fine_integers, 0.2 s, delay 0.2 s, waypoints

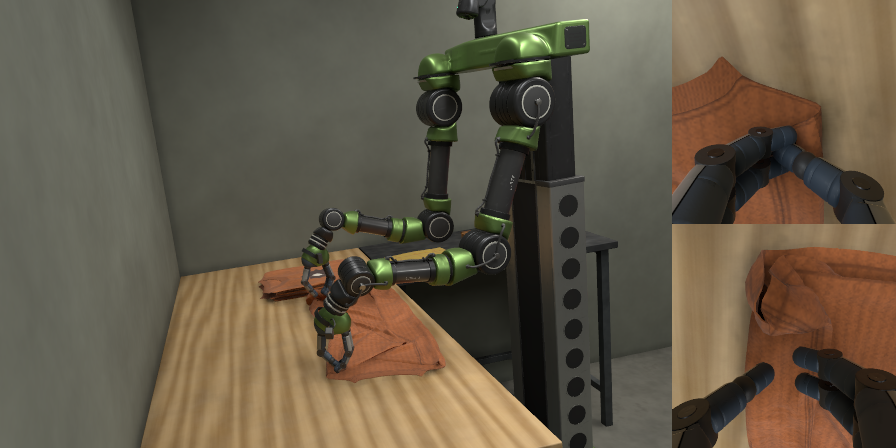R 533 -262 63, 0 0 -100, -99 -11 0, 15, tips 0 -16 146, 12 15 147, -12 15 147. L 620 192 18, 0 1 -100, 88 -47 0, 0, tips 0 0 142, 12 1 144, -12 1 144. Base. Camera 956 1495 646, -27 -94 -20, -95 30 -12
53262,-26229,6253,-23359,20939,27,1465,0,-1632,14560,1151,1539,14661,-1152,1547,14659,62011,19236,1772,-26846,-16187,-54,0,0,12,14171,1152,92,14433,-1152,97,14430,0,0,0

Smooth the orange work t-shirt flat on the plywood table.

53296,-26178,6290,-23291,21119,107,1422,0,-1659,14568,1151,1490,14595,-1151,1513,14675,62016,19227,1683,-26909,-16077,52,0,0,-2284,12549,1151,2133,13136,-1151,2251,13213,-6,-17,2
